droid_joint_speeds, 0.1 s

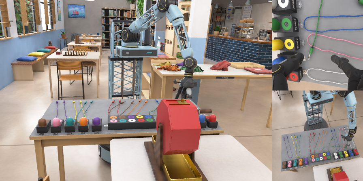R joints -20 56 0 95 152 -24 60, 771 205 96, 20 -14 -97, -95 23 -22, 74, tips 0 -50 176, 30 125 157, 0 47 178, -30 124 157. Torso joints 641. Base. Camera 1984 -549 614, -91 29 -31, 30 95 4

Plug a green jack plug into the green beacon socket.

[0.54, 0.15, 0.50, -0.23, 0.34, -0.16, -0.17, 0.52, 0.000, 0.000, 0.000, 0.000, 0.000, 0.000, 0.000, 0.000, 0.000, 0.000, 0.000, 0.000, 0.000, 0.000, 0.000, 0.00]
